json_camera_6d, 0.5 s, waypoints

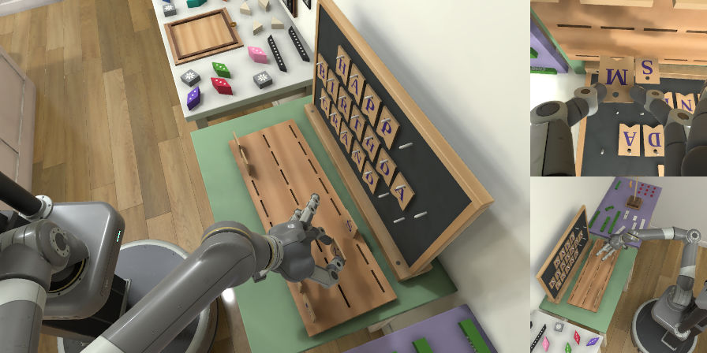R 138 160 730, 72 13 68, -35 -78 52, 30, tips 0 -28 176, 30 116 165, 0 25 178, -30 117 164. Base. Camera 851, -8 -53 -85
{"arm": {"position": [0.138, 0.160, 0.730], "rotation": [-0.605, 0.608, 0.514, -0.347, -0.783, 0.516], "gripper": 0.030, "thumb": [0.000, -0.028, 0.176], "index": [0.030, 0.116, 0.165], "middle": [0.000, 0.025, 0.178], "ring": [-0.030, 0.117, 0.164]}, "base": [0.000, 0.000, 0.000]}

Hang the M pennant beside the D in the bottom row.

{"arm": {"position": [0.183, 0.077, 0.743], "rotation": [-0.478, 0.613, 0.629, -0.324, -0.789, 0.522], "gripper": 0.027, "thumb": [0.000, -0.027, 0.176], "index": [0.030, 0.121, 0.160], "middle": [0.000, 0.023, 0.177], "ring": [-0.030, 0.121, 0.160]}, "base": [0.000, 0.000, 0.000]}
